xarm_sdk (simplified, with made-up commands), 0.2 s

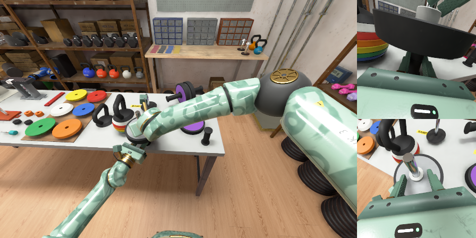R 484 184 157, 59 46 -67, 62 -78 1, 54. L 496 194 52, 94 -33 1, -33 -94 -1, 29. Base. Head 4 45. Camera 137 6 546, 71 5 -71, 7 -100 0
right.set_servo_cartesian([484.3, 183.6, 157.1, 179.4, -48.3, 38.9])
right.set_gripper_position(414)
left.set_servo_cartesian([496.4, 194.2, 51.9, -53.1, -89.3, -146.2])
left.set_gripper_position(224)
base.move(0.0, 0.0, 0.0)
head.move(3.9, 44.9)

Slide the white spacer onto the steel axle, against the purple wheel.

right.set_servo_cartesian([471.7, 157.2, 173.7, 180.9, -48.6, 34.8])
right.set_gripper_position(445)
left.set_servo_cartesian([496.0, 194.3, 48.5, -73.4, -89.5, -126.0])
left.set_gripper_position(9)
